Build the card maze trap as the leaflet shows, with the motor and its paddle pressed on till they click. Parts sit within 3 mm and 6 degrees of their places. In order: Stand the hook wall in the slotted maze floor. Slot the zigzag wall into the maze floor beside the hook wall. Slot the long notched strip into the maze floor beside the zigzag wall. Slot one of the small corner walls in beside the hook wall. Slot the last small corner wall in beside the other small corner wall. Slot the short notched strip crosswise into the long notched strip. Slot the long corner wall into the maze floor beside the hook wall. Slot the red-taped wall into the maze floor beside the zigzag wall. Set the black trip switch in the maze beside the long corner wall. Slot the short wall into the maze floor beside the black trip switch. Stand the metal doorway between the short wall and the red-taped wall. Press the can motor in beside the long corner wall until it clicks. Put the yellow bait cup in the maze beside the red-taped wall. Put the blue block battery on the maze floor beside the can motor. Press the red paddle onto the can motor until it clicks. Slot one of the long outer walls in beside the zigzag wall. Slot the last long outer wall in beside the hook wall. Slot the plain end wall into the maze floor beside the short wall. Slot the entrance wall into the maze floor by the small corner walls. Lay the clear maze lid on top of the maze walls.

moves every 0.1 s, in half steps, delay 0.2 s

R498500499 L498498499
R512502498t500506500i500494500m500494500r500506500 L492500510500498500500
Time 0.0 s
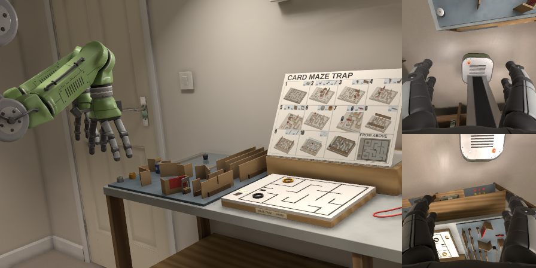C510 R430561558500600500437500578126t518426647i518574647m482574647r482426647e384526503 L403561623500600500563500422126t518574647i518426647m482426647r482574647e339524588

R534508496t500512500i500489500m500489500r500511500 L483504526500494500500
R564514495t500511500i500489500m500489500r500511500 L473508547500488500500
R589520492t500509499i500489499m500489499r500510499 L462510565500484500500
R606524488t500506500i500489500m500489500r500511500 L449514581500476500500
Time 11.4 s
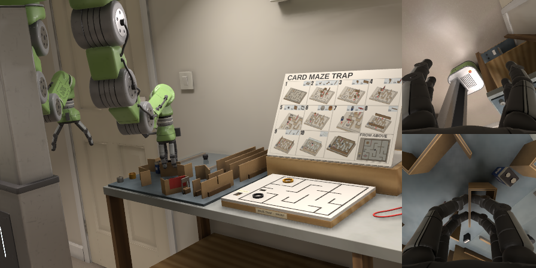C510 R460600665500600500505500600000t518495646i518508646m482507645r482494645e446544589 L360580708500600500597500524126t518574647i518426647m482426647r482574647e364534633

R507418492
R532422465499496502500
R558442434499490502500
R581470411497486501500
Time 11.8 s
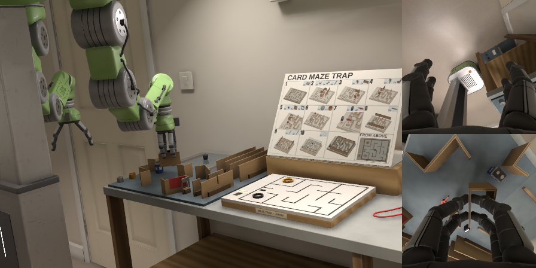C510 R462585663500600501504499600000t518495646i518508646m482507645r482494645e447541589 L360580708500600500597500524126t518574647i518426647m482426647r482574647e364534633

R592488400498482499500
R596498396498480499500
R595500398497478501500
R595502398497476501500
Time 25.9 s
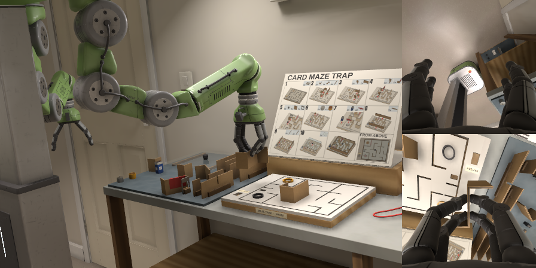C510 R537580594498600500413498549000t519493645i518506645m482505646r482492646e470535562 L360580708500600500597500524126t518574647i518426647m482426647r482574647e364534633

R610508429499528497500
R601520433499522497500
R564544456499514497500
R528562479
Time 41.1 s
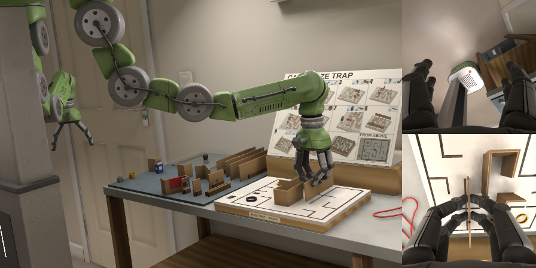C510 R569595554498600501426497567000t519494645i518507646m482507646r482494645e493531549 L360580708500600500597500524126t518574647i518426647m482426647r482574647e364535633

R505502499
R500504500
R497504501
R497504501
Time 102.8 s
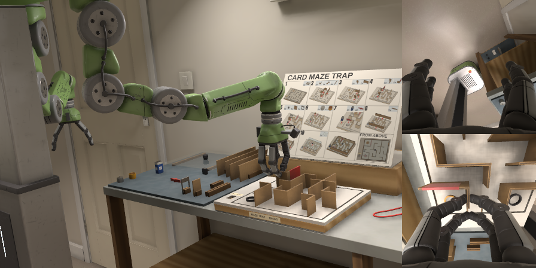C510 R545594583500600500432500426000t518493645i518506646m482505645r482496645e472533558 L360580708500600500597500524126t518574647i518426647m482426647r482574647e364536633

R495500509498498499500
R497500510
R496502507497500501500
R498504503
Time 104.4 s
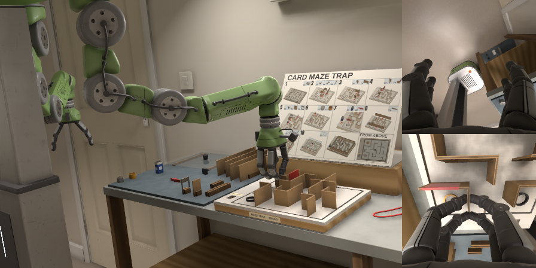C510 R545598585501600499433499426000t519493645i518506646m482505645r482496645e472535559 L360580708500600500597500524126t518574647i518426647m482426647r482574647e364536633

R498502499t500515492i500477487m500479488r500522487
Rt500499500i500499500m500499500r500501500
R498500499i500501500m500501500r500499500
Rt500499500i500501500m500501500r500499500
R498498499t500499499i500501499m500501499r500499499
Rt500498499i500502499m500502499r500498499
R499496497t500490500i500510500m500509500r500490500
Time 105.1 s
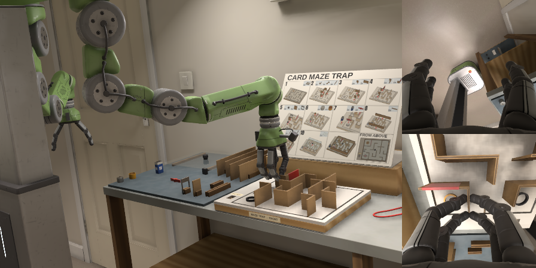C510 R545597585500600499433499426002t519491646i518509646m482508646r482493646e472535559 L360580708500600500597500524126t518574647i518426647m482426647r482574647e364536633

R499492497t500484501i500516501m500515501r500484501
R498472499t500484501i500517501m500517501r500482501
R493454505500496500500t500491501m500513501
R472452532500486500500i500505500
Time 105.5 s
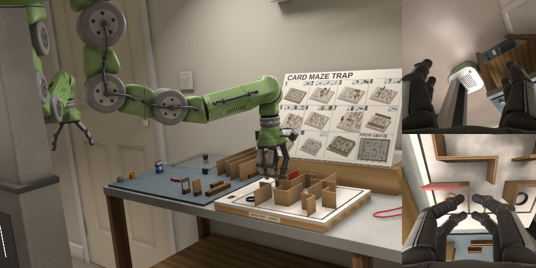C510 R545595585500600499433499426030t519476646i518522647m482520646r482480647e472534559 L360580708500600500597500524126t518574647i518426647m482426647r482574647e364536633

R449464565500474500500i500502500
R431480587499462502500
R424490597499452502500
R422496600502446501500
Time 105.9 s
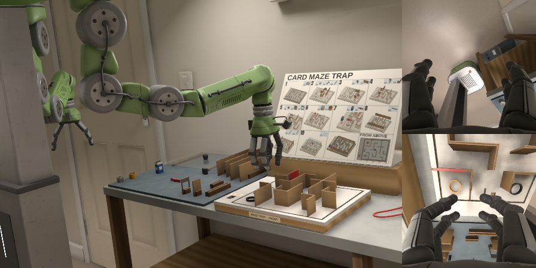C510 R536587597501600499447499415039t519473647i518527647m482527647r482473647e467532562 L360580708500600500597500524126t518574647i518426647m482426647r482574647e364536633

R422498600503442502500
R423500599502440504500
R423500599502438501500
R423498599502436501500
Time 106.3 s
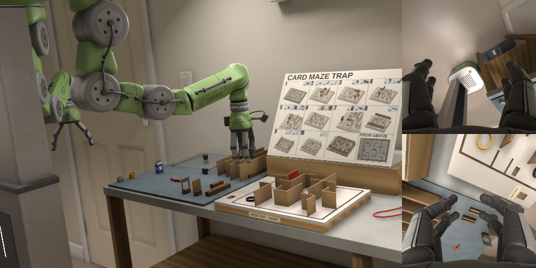C510 R521587616501600499480499402039t519473647i518527647m482527647r482473647e462531568 L360580708500600500597500524126t518574647i518426647m482426647r482574647e364536633

R422498600503438502500
R422498600503442502500
R424500597502446501500
R429504591502454501500
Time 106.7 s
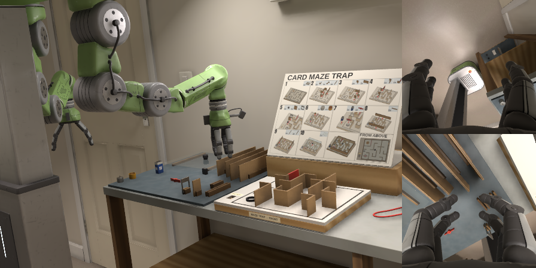C510 R503587640500600499530499405039t519473647i518527647m482527647r482473647e459530577 L360580708500600500597500524126t518574647i518426647m482426647r482574647e364536633

R437512582502464501500
R455522559503474502500
R474528533503484502500
R489520512
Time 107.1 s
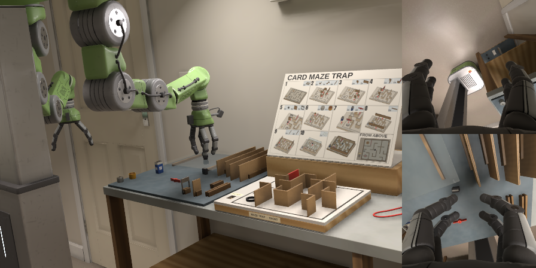C510 R490590657500600499555499417039t519473647i518527647m482527647r482473647e457528587 L360580708500600500597500524126t518574647i518426647m482426647r482574647e364536633

R497506501502498501500
hold
hold
hold
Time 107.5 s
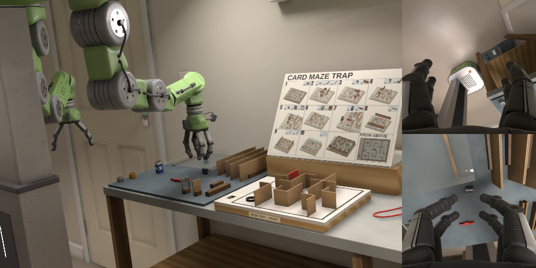C510 R488592659499600500558500419039t519473647i518527647m482527647r482473647e457529589 L360580708500600500597500524126t518574647i518426647m482426647r482574647e364536633

hold
hold
Re500494500
R500500496
hold
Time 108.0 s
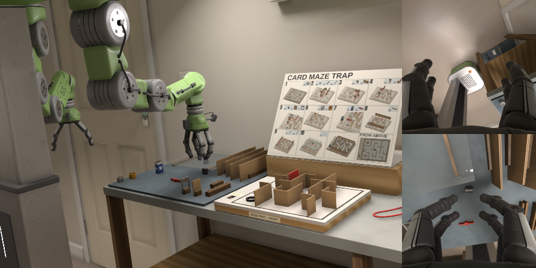C510 R488592659499600500558500419039t519473647i518527647m482527647r482473647e457529589 L360580708500600500597500524126t518574647i518426647m482426647r482574647e364536633

R502500497
hold
hold
R499530497t500505500i500495500m500495500r500505500
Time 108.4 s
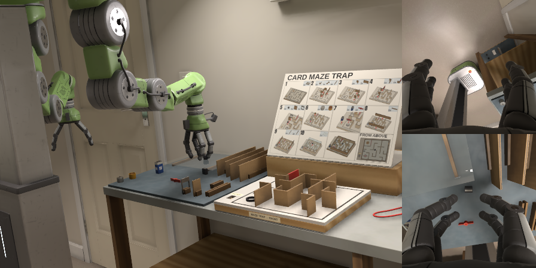C510 R489593659499600500558500419039t519473647i518527647m482527647r482473647e457528589 L360580708500600500597500524126t518574647i518426647m482426647r482574647e364535633

R498560496501500498500
R498568496t500505500i500495500m500495500r500505500
R499550497t500505500i500495500m500495500r500505500
R499528497t500505500i500495500m500495500r500505500
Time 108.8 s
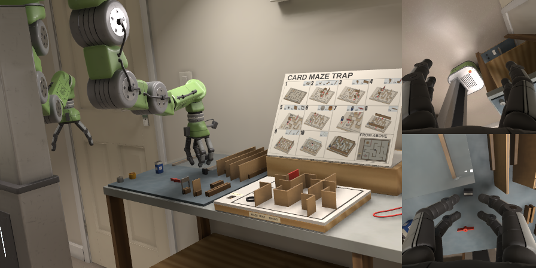C510 R488602659500600500558500419030t519477647i518523647m482523647r482477647e457532589 L360580708500600500597500524126t518574647i518426647m482426647r482574647e364535633

Rt500505500i500495500m500495500r500505500
Rt500505500i500495500m500495500r500505500
Rt500505500i500495500m500495500r500505500
Rt500501500i500499500m500495500r500505500
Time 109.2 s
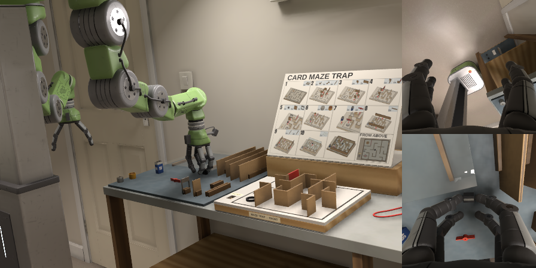C510 R488606659500600500558500419019t519483647i518518647m482517647r482483647e457533589 L360580708500600500597500524126t518574647i518426647m482426647r482574647e364535633

Rm500495500r500505500
Rt500502499i500498499m500497500r500503500
Rt500508497i500490496m500493497r500507497
Rt500513496i500483494m500487494r500513494
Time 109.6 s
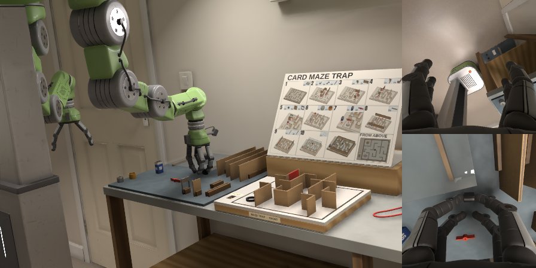C510 R488606659500600500558500419018t519484647i518518647m482512647r482488647e457533589 L360580708500600500597500524126t518574647i518426647m482426647r482574647e364535633

Rt500515494i500478491m500483491r500517491
Rm500487494r500513494
Rt500515494i500478491m500488494r500512494
hold
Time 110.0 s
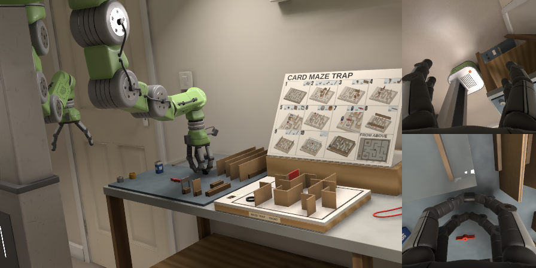C510 R488606659500600500558500419014t519486647i518516647m482506643r482494643e457533589 L360580708500600500597500524126t518574647i518426647m482426647r482574647e364535633

hold
R501486498
R501468498
R501444498
R502426492500504500500
R516418472500522500500
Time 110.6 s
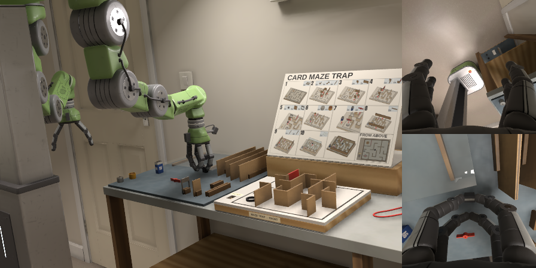C510 R488600659500600500558500419014t519486647i518516647m482506643r482494643e456531588 L360580708500600500597500524126t518574647i518426647m482426647r482574647e364535633

R531426446499544502500
R545452422499568502500
R553480408497586501500
R553496408497594501500
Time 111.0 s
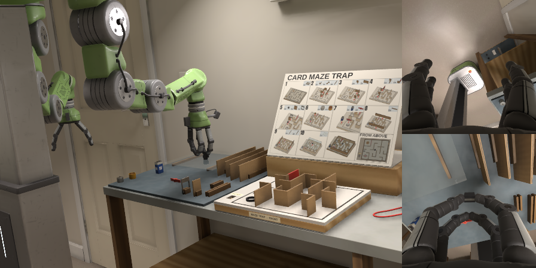C510 R493586652500600501539501408014t519486647i518516647m482506643r482494643e457529581 L360580708500600500597500524126t518574647i518426647m482426647r482574647e364535633

R549500415497596501500
R546500420497596501500e503510463 Le500502500
R544500424497596501500e503510467
R540500426498596499500e501512470
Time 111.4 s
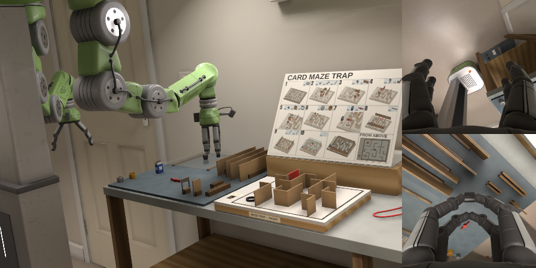C510 R504585632500600501465501406014t519486647i518516647m482506643r482494643e457532571 L360580708500600500597500524126t518574647i518426647m482426647r482574647e364536633

R542500427498594499500
R542500427497594501500
R543500425497594501500
R543500425498594499500
